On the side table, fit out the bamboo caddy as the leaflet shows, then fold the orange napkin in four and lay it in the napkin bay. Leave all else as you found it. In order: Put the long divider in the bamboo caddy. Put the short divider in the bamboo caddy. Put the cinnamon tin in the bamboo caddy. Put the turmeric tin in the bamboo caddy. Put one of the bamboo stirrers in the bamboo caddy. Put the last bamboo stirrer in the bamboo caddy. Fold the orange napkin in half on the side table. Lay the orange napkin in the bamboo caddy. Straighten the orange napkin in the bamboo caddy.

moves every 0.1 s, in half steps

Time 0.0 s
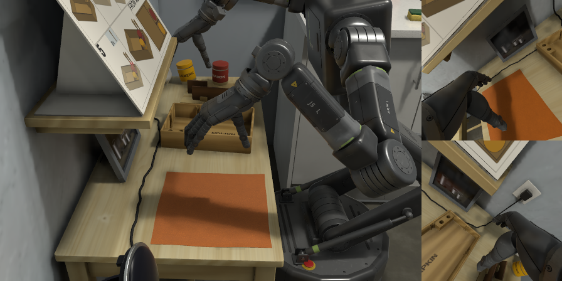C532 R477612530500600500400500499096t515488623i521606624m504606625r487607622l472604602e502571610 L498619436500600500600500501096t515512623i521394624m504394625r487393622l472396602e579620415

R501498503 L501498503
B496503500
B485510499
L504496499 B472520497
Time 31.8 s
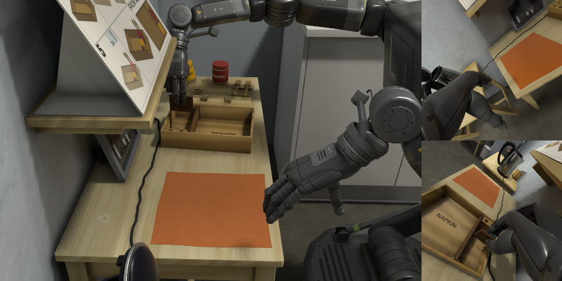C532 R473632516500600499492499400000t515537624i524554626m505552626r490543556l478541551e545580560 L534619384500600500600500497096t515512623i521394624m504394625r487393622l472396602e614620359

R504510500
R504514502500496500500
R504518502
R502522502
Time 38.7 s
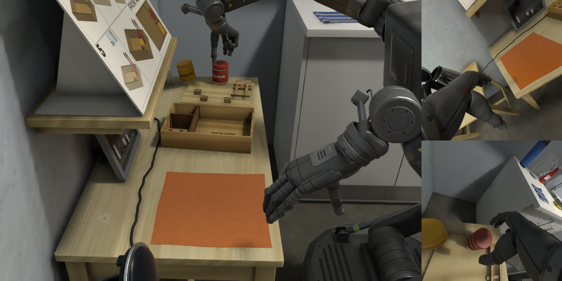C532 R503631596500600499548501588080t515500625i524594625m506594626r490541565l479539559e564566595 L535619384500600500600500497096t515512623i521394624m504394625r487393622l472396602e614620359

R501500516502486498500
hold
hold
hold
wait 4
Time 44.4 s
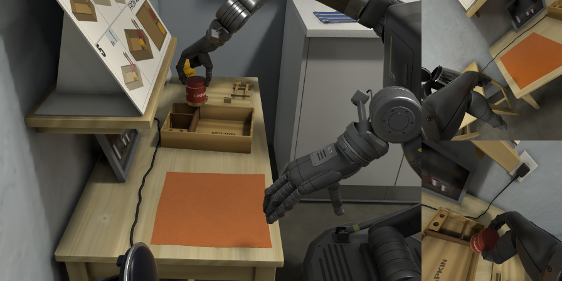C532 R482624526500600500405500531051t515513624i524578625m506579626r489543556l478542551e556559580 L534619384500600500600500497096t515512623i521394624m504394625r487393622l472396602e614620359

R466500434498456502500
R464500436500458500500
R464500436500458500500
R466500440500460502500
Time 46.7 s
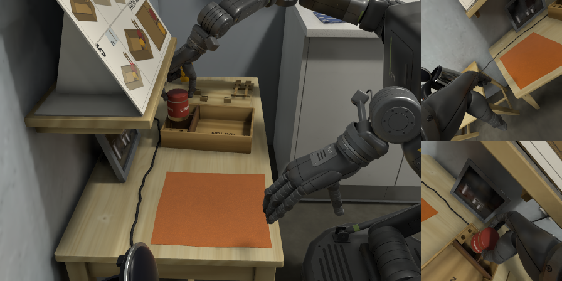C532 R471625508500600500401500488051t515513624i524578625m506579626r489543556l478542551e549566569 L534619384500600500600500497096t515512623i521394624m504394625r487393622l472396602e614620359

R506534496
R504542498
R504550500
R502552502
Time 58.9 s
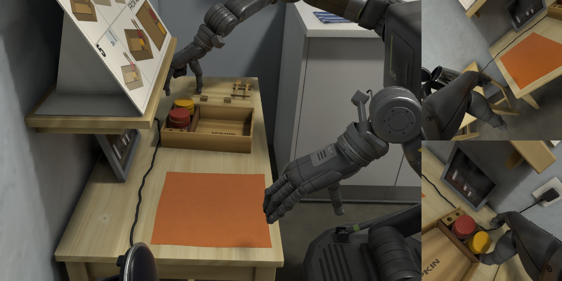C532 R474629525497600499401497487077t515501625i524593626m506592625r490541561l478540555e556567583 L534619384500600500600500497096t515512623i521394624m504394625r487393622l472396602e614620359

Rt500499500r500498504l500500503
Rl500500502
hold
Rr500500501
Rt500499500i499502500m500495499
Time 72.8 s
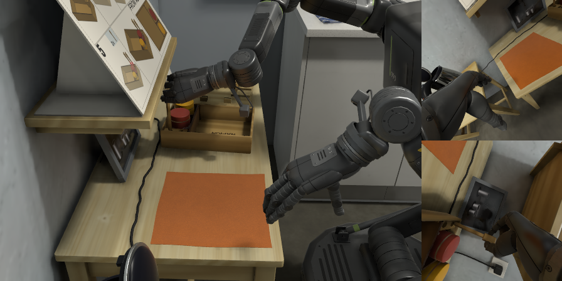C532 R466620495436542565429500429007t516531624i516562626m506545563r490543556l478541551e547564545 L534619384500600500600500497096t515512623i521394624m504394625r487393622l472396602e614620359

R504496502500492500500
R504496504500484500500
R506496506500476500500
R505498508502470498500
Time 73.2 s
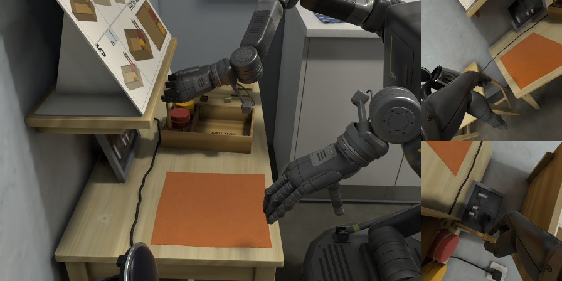C532 R467619495429542557437501422007t516531624i516562626m506545563r490543556l478541551e547562549 L534619384500600500600500497096t515512623i521394624m504394625r487393622l472396602e614620359

R506498506502466498500
R504498506502466498500
R504498506500472500500
R504496504500480500500
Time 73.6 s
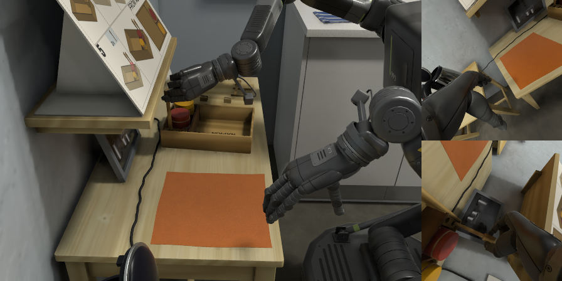C532 R467620496419541542454502411007t516531624i516562626m506545563r490543556l478541551e548561558 L534619384500600500600500497096t515512623i521394624m504394625r487393622l472396602e614620359

R504496502500488500500
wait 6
R502498502
hold
hold
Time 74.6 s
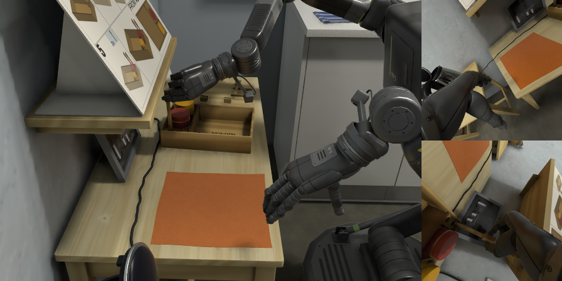C532 R467620496418542539458503409007t516531624i516562626m506545563r490543556l478541551e549561561 L534619384500600500600500497096t515512623i521394624m504394625r487393622l472396602e614620359

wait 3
R502498504
R503496508
hold
hold
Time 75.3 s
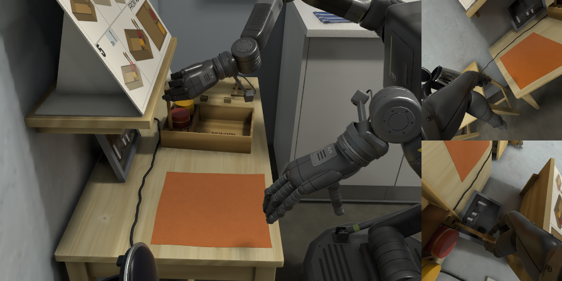C532 R467619496418542539458502409007t516531624i516562626m506545563r490543556l478541551e549561562 L534619384500600500600500497096t515512623i521394624m504394625r487393622l472396602e614620359

hold
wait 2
R502504502
R502508502
R502512502
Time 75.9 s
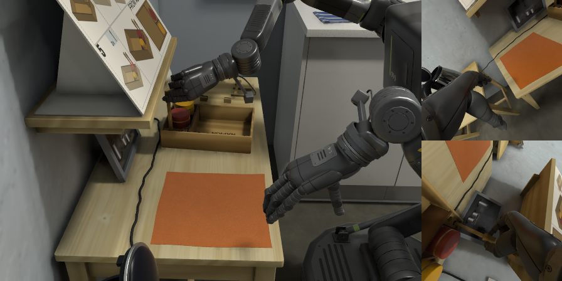C532 R467621496418542539458503409007t516531624i516562626m506545563r490543556l478541551e549561561 L534619384500600500600500497096t515512623i521394624m504394625r487393622l472396602e614620359

R502508502
R502506502
hold
hold
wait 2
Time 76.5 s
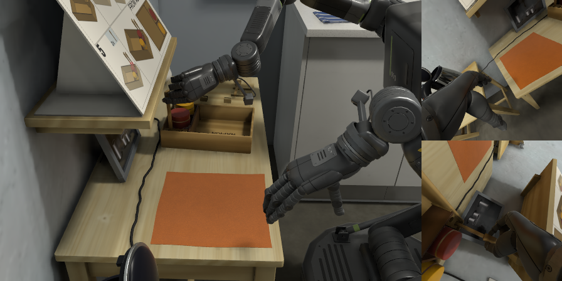C532 R467621496418541539458502409007t515531624i516562626m506545563r490543556l478541551e549562561 L534619384500600500600500497096t515512623i521394624m504394625r487393622l472396602e614620359

R506492502
R508486503
hold
R504490502
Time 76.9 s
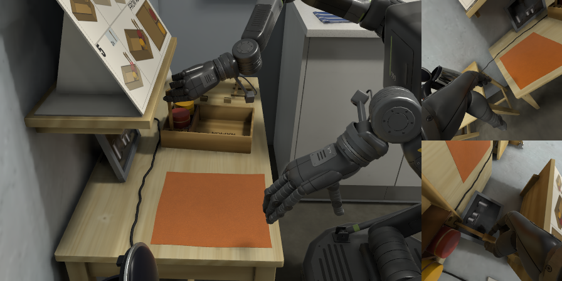C532 R468620497418542539458503409007t516531624i516562626m506545563r490543556l478541551e549561562 L534619384500600500600500497096t515512623i521394624m504394625r487393622l472396602e614620359

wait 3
R502498502
hold
hold
R502502502
R500506500
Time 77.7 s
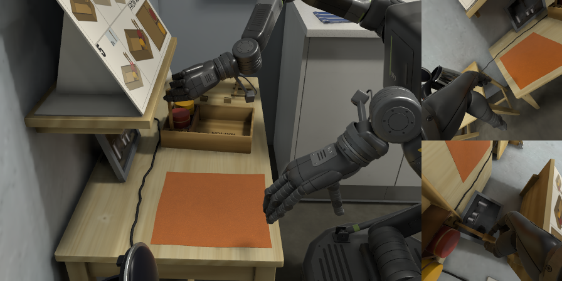C532 R468620497418542539458503409007t516531624i516562626m506545563r490543556l478541551e549561562 L534619384500600500600500497096t515512623i521394624m504394625r487393622l472396602e614620359

R500508500
R500508500
R502504502
hold
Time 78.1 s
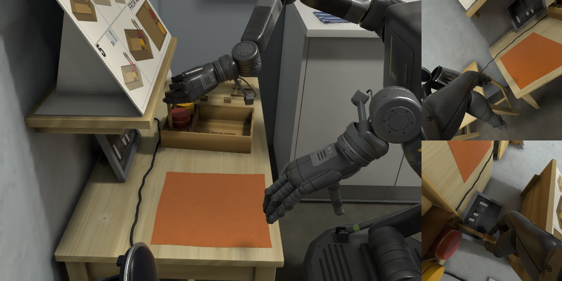C532 R467621496418541539458502409007t515531624i516562626m506545563r490543556l478541551e549562562 L535619384500600500600500497096t515512623i521394624m504394625r487393622l472396602e614620359

hold
hold
hold
L489502517500504502500t500495501i500505501m500506500r500506500l500504502
L474506534502508506500t500489501i500511501m500511500r500511500l500508504
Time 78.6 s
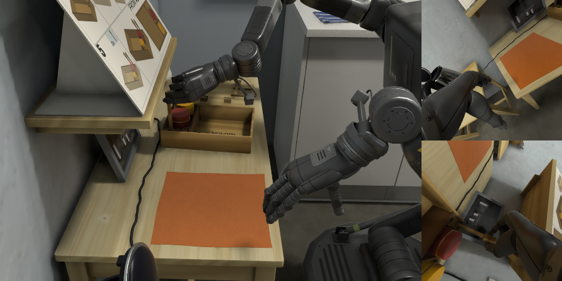C532 R467621496418541539458502409007t515531624i516562626m506545563r490543556l478541551e549562562 L534619385500600500600500496096t515511623i521396625m504395625r487395622l472397603e614620359

L454512555501512508500t500489501i500512501m500512500r500512500
L441516570503516510500t500487500i500512500m500512500r500512500l500505502
L433518580503518512500t500488500i500511500m500512500r500512500l501506503e454494505
L428520586505520514500t500496500i500499500m500503500r500506500l501507503e441514518
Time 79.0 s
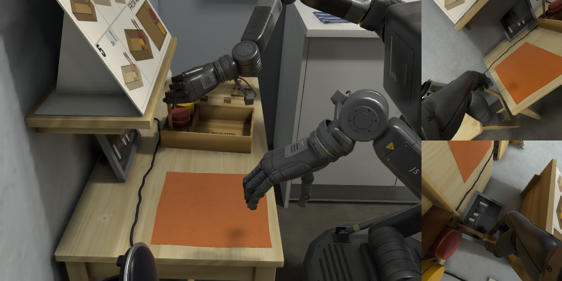C532 R467621496418541539458502409007t515531624i516562626m506545563r490543556l478541551e549562562 L523623397494600502599506486068t515495624i521412626m504411625r488411622l472405607e607617359

L426520587505520516500t500488500i500506500m500504500r500506500l500510502e432532532
L424522589505520516500t500498500i500502500r500502500l500505501e429542544
Rt503509498 L424522587505520514500t500497500m500505500r500504500l500504500e429546552
L426522589505520514500t500497500i500501500m500502500r500502500e430546558
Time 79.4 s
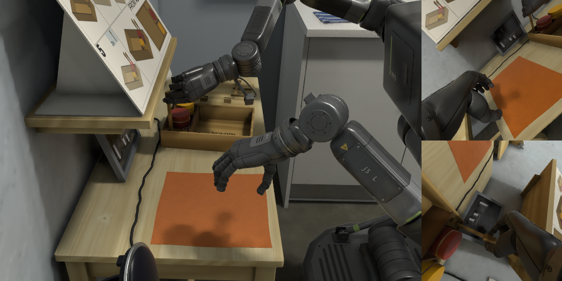C532 R467621496418541539458502409007t515531624i516562626m506545563r490543556l478541551e549562561 L509627413486599506595515474058t515489625i521415626m504415625r488416622l472414609e594623366

L426522589505520514500t501480497i500510499m500505499
L426520587505520516500t499500500i500501500m500502500
L426520585503520516500t500506500i500500499m500501500
L426522585503520514500i500497500
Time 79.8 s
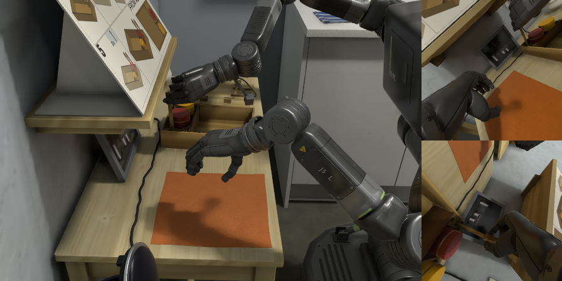C532 R467622496418542539458503409007t516531625i516561626m506545563r490543556l478541551e549562561 L494632430478597511589524462050t515484624i521419625m504419625r488417622l473415609e582630377

L429522584503520514500
L433520580505518514500
L446516565503514512500
L461510548503510508500
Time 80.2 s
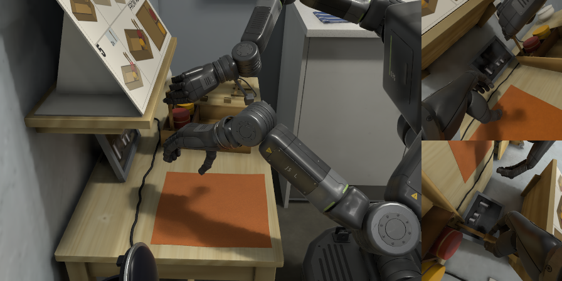C532 R467622497418542539458503409007t516531625i516561626m506545563r490543556l478541551e549562561 L481636444473595517582532452055t515488624i521418625m504418625r488417622l473415609e573634389

L480504525502506506500
L493500512
hold
L502498502500500500500
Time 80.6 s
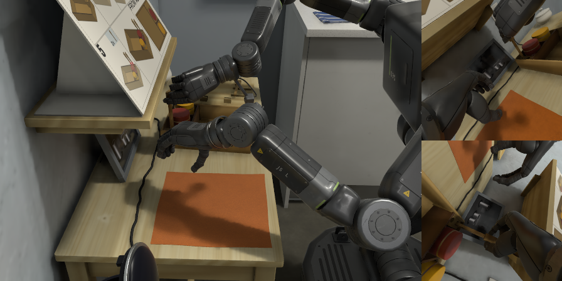C532 R468622496418542539458503409007t516531625i516561626m506545563r490543556l478541551e549562561 L478637448471594518580534450055t515488624i521418625m504418625r488417622l473415609e571634391

hold
hold
hold
hold
L504494502
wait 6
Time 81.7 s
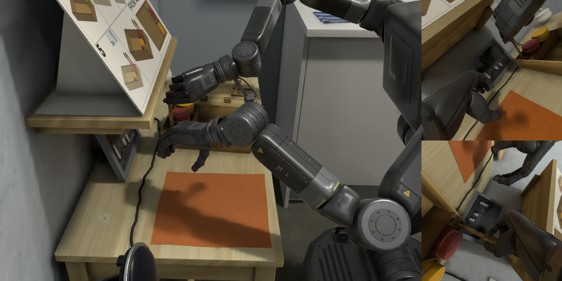C532 R468622496418542539458503409007t516531625i516561626m506545563r490543556l478541551e549562561 L478637448471594518580534450055t515488624i521418625m504418625r488417622l473415609e571634391

R502494502
R500490502
R496490502
R492492501
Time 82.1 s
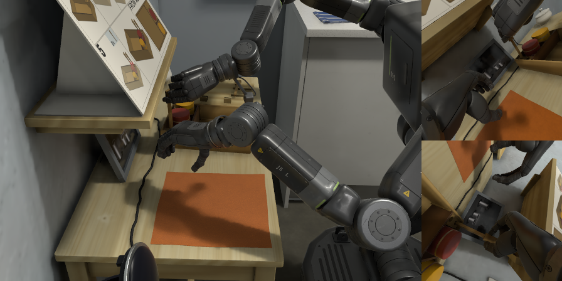C532 R467621497418542539458503409008t517531625i516561626m506545563r490543556l478541551e549562561 L478637448471594518580534450055t515488624i521418625m504418625r488417622l473415609e571634391

R494496500
hold
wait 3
R502498504
R502498506t499509498
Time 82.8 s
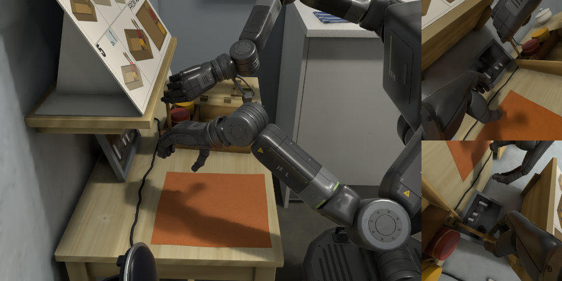C532 R466621496418542539458503409008t517531625i516561626m506545563r490543556l478541551e549562561 L478637448471594518580534450055t515488624i521418625m504418625r488417622l473415609e571634391

R502502504
R502504502
R502506502
R502506502
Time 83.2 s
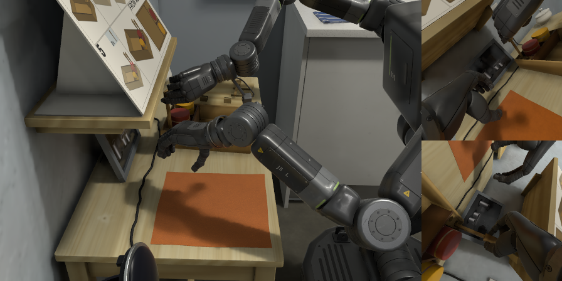C532 R466622497418542539458503409008t515531625i516561626m506545563r490543556l478541551e549562561 L478637448471594518580534450055t515488624i521418625m504418625r488417622l473415609e571634391

hold
Rt502509498
hold
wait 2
R502494502500498498500
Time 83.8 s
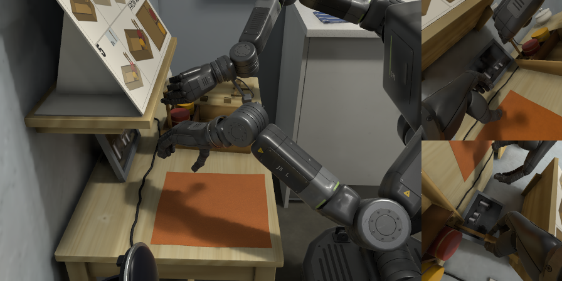C532 R466622497418541539458502409008t514531625i516561626m506545563r490543556l478541551e548563561 L478637448471594518580534450055t515488624i521418625m504418625r488417622l473415609e571634391

R502488502500494498500t503510497
R502488502500490498500
R502492502500486498500
R500494502500484496500
